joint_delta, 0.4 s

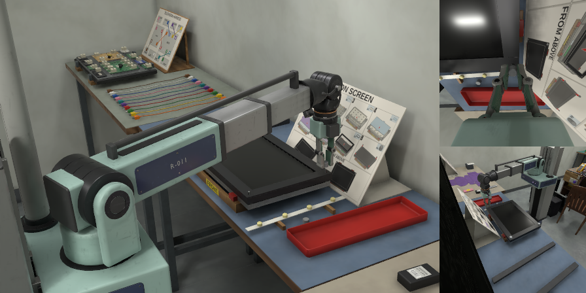R joints -18 91 142 142 0 -91 -72, 756 234 908, 0 0 -100, 100 0 0, 17. Torso joints 631. Base. Camera -118 -1017 1632, 37 84 -40, 90 -43 -6

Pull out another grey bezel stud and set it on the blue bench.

R429508517517500491571483
